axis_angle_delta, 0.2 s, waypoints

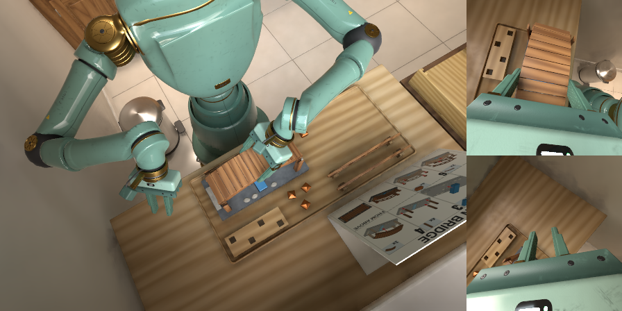R 498 -320 206, 45 -33 -83, -60 -80 -1, 30. L 487 -54 153, 3 -60 -80, -100 -5 0, 86. Base. Camera 715 -136 923, -34 6 -94, 45 89 -11

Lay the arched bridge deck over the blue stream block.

right position: 0.0 0.0 0.0
left position: -0.2 -0.1 -2.3; rotation: 0.79 -0.61 -0.04 1.1; gripper: 7.6
base: 0.0 0.0 0.0
